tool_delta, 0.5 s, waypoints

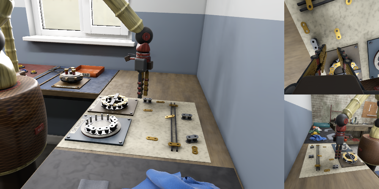R 11 384 992, -1 100 -1, -35 -1 -94, 35. Base. Camera 1261, 1 37 93, 100 -4 0

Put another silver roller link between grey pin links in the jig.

R511433526501500472500 B500500500
